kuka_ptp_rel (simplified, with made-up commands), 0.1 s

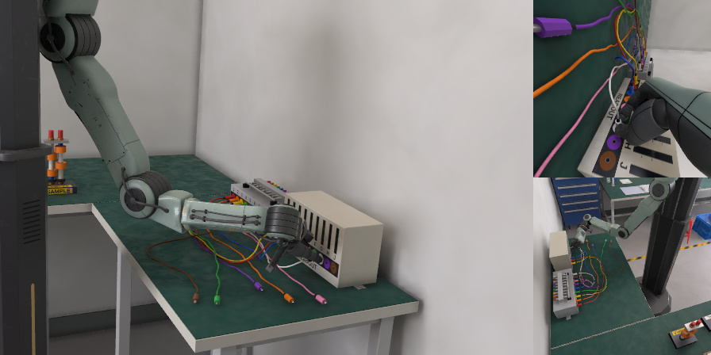R joints 74 27 69 62 -93 -151, 439 -506 52, 72 -37 -59, 46 89 0, 0, tips 16 46 147, 23 69 150, 9 54 76, -14 52 67. Torso joints 639. Base. Camera -918 -1265 663, 80 54 -26, 58 -81 8

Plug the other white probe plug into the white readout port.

PTP_REL {A1 0.17, A2 -0.66, A3 1.04, A4 0.05, A5 -0.30, A6 0.23}
